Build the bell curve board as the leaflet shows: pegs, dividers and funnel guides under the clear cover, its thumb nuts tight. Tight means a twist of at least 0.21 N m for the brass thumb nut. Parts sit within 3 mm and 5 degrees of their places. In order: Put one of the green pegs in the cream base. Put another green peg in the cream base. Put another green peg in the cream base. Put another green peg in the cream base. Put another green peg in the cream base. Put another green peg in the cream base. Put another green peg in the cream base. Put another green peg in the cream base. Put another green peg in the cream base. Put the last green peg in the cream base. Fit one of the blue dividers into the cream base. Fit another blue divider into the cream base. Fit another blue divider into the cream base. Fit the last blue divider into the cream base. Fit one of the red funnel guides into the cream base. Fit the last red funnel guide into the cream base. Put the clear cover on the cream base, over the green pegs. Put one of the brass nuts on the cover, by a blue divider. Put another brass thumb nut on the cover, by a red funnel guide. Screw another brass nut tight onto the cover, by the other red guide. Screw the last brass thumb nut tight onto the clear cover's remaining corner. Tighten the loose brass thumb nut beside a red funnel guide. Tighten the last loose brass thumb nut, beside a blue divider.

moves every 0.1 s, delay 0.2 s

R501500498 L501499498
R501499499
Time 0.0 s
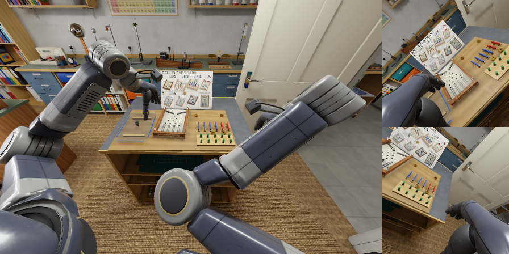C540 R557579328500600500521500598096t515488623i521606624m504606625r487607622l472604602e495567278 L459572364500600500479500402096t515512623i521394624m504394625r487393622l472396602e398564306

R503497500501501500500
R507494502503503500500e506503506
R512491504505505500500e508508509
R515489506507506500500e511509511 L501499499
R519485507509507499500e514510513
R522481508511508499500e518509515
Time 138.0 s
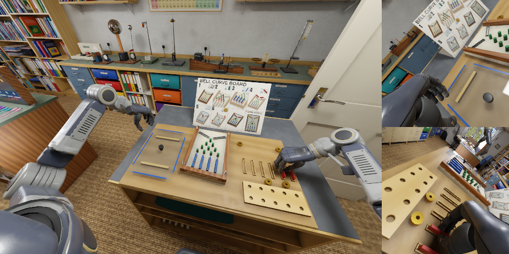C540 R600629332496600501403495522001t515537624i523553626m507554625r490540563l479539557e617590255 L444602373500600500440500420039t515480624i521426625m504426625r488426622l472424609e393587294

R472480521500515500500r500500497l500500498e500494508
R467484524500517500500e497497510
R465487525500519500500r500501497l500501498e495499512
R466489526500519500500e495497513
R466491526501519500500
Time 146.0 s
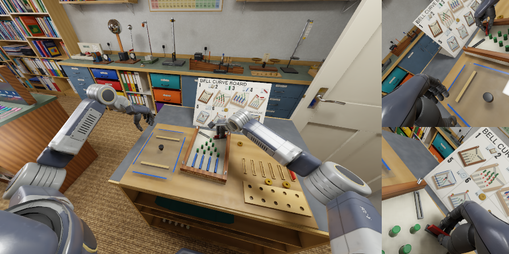C540 R538626381502600506487494599001t515538624i524553626m506554625r490543556l478542551e591583290 L444602373500600500440500420039t515480624i521426625m504426625r488426622l472424609e393587294

R499499498
hold
hold
hold
Rt502508498i499495498m500496498
R501498499t501500500i500499500m500499500
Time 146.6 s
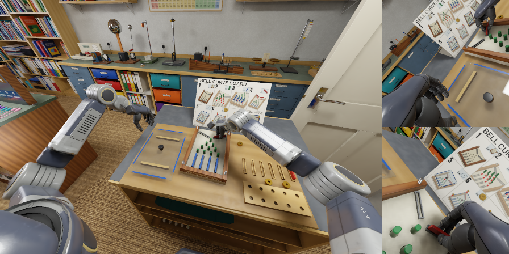C540 R538626380502600506487494599001t515538624i524553626m506554625r490543556l478542551e591583290 L444602373500600500440500420039t515480624i521426625m504426625r488426622l472424609e393587294

Rt500499500i500501500m500502500
Rt500498500i500503500m500503500
Rt500497499i500505500m500504499
Rt500492500i499511500m500508500r500499502l500499501
Rt500494500i499509499r500497503l500500503
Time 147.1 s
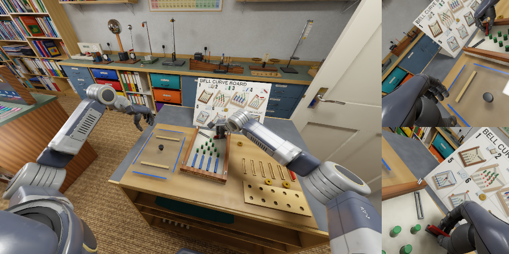C540 R538626381502600506487494599007t515535624i524556626m506557625r490543556l478542551e591583290 L444602373500600500440500420039t515480624i521426625m504426625r488426622l472424609e393587294

R500499498t500497500i499505499r500498506l500499503
Rr500499504l501498506
hold
R501495499r500500502l500500503
R501488499l500500502e501492502
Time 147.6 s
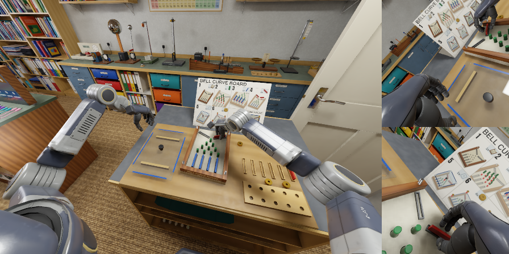C540 R538625380502600506487494599020t515530624i523565625m506564625r490541561l479539557e591583290 L444602373500600500440500420039t515480624i521426625m504426625r488426622l472424609e393587294

R505481496500498500500r500500502e506488500
R512476491500494500500r500500502
R521476484500490500500r500500502
R531481478500486500500r500500502
R537487474499483500500
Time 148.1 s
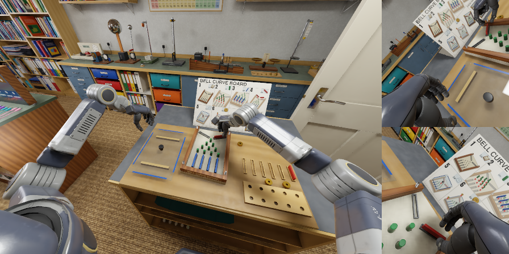C540 R542616377502600506479494598020t515530624i523565625m506564626r490540564l478539559e597579287 L444602373500600500440500420039t515480624i521426625m504426625r488426622l472424609e393587294

R538491472499482501500e528504471
R538494472499481501500
R538497473499481500500
R537499473499482500500
R537500473499482501500
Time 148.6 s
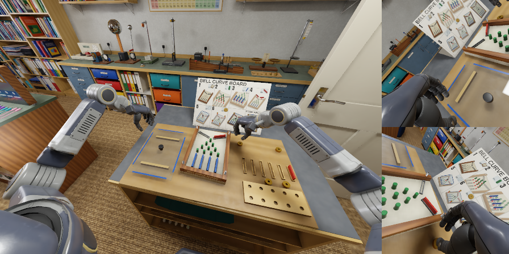C540 R562611363500600506448495585020t515529624i523565625m506564626r490540566l478539559e611582272 L444602373500600500440500420039t515480624i521426625m504426625r488426622l472424609e393587294

R538501473499482501500e511504479
R538503473499481500500e509502482
R538505473499481500500e507501485
R537506473499482500500
R537507473499482500500
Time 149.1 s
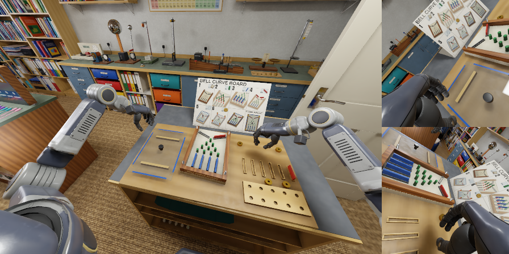C540 R582612349497600504422495563020t515529624i523565625m506564626r490540566l478539559e617585260 L444602373500600500440500420039t515480624i521426625m504426625r488426622l472424609e393587294

R537509473499482500500
R537511473499482500500
R535513474499482499500
R531516477499484499500e502495499
R525518482499488500500e501496500
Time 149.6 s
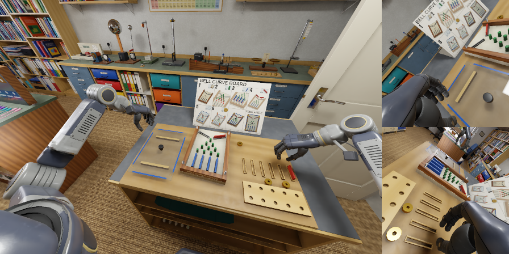C540 R602618335496600502406495533020t515529624i523565625m506564626r490540566l478539559e618586255 L444602373500600500440500420039t515480624i521426625m504426625r488426622l472424609e393587294

R516518488499492500500
R507516494
R501510497500499499500
R499504499
hold
